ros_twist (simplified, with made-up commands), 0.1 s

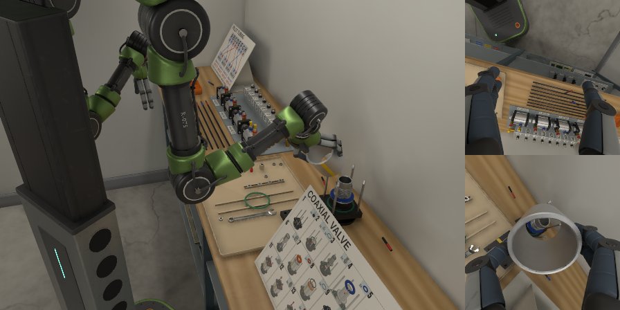R 494 -396 1128, 63 -28 -73, 25 -81 53, 83, tips 0 -49 145, 12 52 147, -12 52 147. L 414 320 1137, 0 0 -100, 42 91 0, 126, tips 0 75 145, 12 -74 147, -12 -74 147. Base. Camera -461 -785 1780, 66 51 -55, 61 -79 1

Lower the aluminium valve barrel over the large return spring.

right_twist: {linear: {x: 0.077, y: -0.049, z: -0.004}, angular: {x: 0.74, y: 0.25, z: -0.84}}
right_gripper: {position: 0.069}
right_thumb: {thumb_x: 0.000, thumb_y: 0.000, thumb_z: 0.000}
right_index: {index_x: 0.000, index_y: 0.000, index_z: 0.000}
right_middle: {middle_x: 0.000, middle_y: 0.000, middle_z: 0.000}
left_twist: {linear: {x: 0.000, y: 0.000, z: 0.000}, angular: {x: 0.00, y: 0.00, z: 0.00}}
left_gripper: {position: 0.126}
left_thumb: {thumb_x: 0.000, thumb_y: 0.000, thumb_z: 0.000}
left_index: {index_x: 0.000, index_y: 0.000, index_z: 0.000}
left_middle: {middle_x: 0.000, middle_y: 0.000, middle_z: 0.000}
cmd_vel: {linear: {x: 0.000, y: 0.000}, angular: {z: 0.00}}
